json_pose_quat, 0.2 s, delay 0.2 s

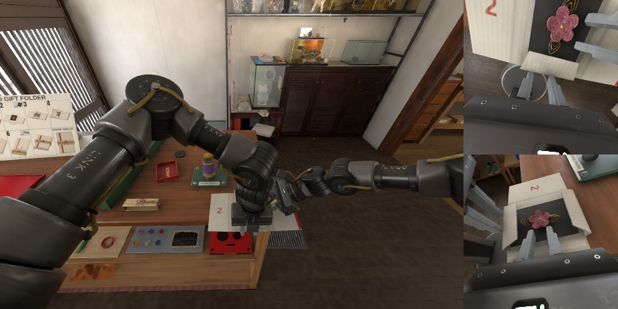R 524 -24 20, -14 76 -63, 98 18 1, 24. L 426 10 26, 3 0 -100, 20 -98 0, 29. Base. Camera 133 15 555, 78 13 -62, 17 -99 0
{"right": {"position": [0.524, -0.024, 0.020], "rotation": [0.328, -0.577, -0.695, -0.276], "gripper": 0.024}, "left": {"position": [0.426, 0.010, 0.026], "rotation": [0.001, -0.995, -0.099, -0.014], "gripper": 0.029}, "base": [0.000, 0.000, 0.000]}

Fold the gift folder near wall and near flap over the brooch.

{"right": {"position": [0.523, -0.025, 0.012], "rotation": [0.324, -0.581, -0.696, -0.269]}, "left": {"position": [0.448, 0.014, 0.017], "rotation": [-0.001, -0.995, -0.098, 0.002]}}
